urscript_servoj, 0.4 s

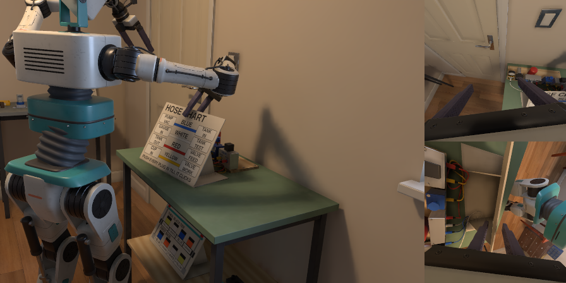R joints 74 58 -69 85 -65 100 -30, 425 -267 221, -31 47 -83, -78 38 50, 40. L joints 131 29 -103 91 -81 70 -134, 574 75 472, 58 -18 -80, -30 -95 0, 128. Torso joints 384. Base. Camera -953 -974 551, 88 38 -27, 41 -91 5
servoj([1.2854, 1.0131, -1.1961, 1.4806, -1.1362, 1.7494, -0.5229]) # right
rq_move(176) # right
servoj([2.2819, 0.4987, -1.7938, 1.5914, -1.4100, 1.2257, -2.3333]) # left
rq_move(0) # left
set_torso([0.384])
set_base([0.000, 0.000, 0.0000])

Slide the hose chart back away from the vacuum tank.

servoj([1.3319, 1.0075, -1.2090, 1.4407, -1.1201, 1.7869, -0.5342]) # right
servoj([2.2825, 0.4984, -1.7931, 1.5895, -1.4087, 1.2270, -2.3347]) # left
set_base([0.000, 0.000, 0.0001])
